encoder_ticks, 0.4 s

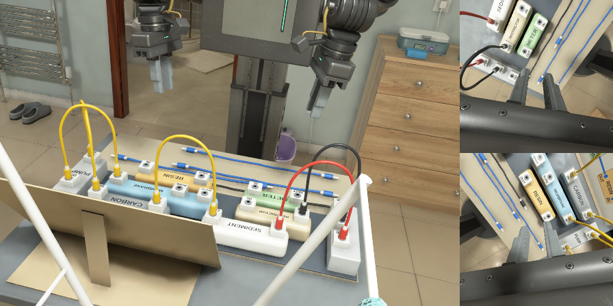R joints 123 18 -117 93 -60 28 -86, 573 -118 280, 9 17 -98, 96 -27 4, 24. L joints 124 29 -117 98 -68 29 -92, 553 215 282, 4 -14 -99, -95 -32 0, 24. Torso joints 782. Base. Camera 1370 210 648, -83 -17 -53, -25 96 9
3446,2251,713,3108,1365,2362,1069,24,3460,2380,714,3160,1278,2373,998,24,782,0,0,2048

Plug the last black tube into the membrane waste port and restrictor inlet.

3377,2092,649,3073,1325,2318,1045,24,3399,2323,597,3173,1250,2287,907,24,783,0,0,2048
